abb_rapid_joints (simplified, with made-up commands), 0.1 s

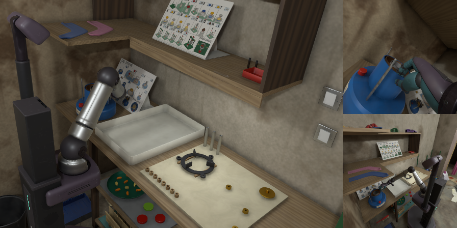R joints -17 40 23 89 -88 -39 56, 485 488 170, 4 60 -80, 13 79 60, 1, tips 15 38 124, 24 55 125, 7 53 125, -10 42 56, -22 42 51. Torso joints 564. Base. Camera -428 -1100 1008, 62 64 -46, 75 -66 9
MoveAbsJ [-16.8,40.1,23.5,88.8,-88.0,-38.8,55.5], v10, fine, tool0;
g_MoveTo 1.2;
Set_thumb [15.1,38.0,124.2];
Set_index [24.3,55.2,125.2];
Set_middle [7.2,53.2,124.8];
Set_ring [-10.1,42.5,56.1];
Set_little [-21.8,42.1,51.1];
Set_torso [564.5];
Set_base [0.0,0.0,0.0];

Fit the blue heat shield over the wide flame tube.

MoveAbsJ [-16.9,40.4,23.6,88.7,-88.0,-38.9,55.3], v20, fine, tool0;
g_MoveTo 8.8;
Set_thumb [16.1,30.0,124.2];
Set_index [24.2,53.9,125.0];
Set_middle [7.2,54.2,124.7];
Set_ring [-10.2,42.7,55.8];
Set_little [-21.4,41.7,51.1];
Set_base [0.0,0.1,0.0];
